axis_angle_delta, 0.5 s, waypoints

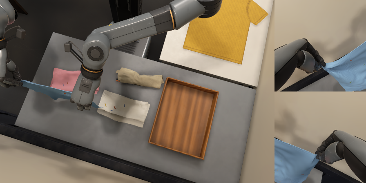R 676 -110 467, 18 19 -97, 98 0 18, 0, tips 16 44 123, 24 51 125, 6 48 125, -13 48 121. L 670 128 462, 18 -13 -97, -98 -2 -18, 0, tips 11 -46 121, 23 -41 121, 6 -54 127, -13 -48 121. Base. Camera 721 349 1165, -19 -6 -98, -30 95 0

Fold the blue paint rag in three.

right position: 0.0 0.0 0.0; gripper: 0.1; thumb: 0.4 2.5 -1.2; index: -0.1 -1.5 -0.8; middle: 0.0 -0.9 -0.5; ring: 0.0 0.0 0.0
left position: 0.0 0.0 0.0; rotation: 0.89 -0.29 0.36 0.8; thumb: 0.9 -2.0 -0.9; index: 0.0 0.8 -0.4; middle: 0.0 1.2 -0.6; ring: 0.0 0.0 0.0
base: 0.0 0.0 0.0
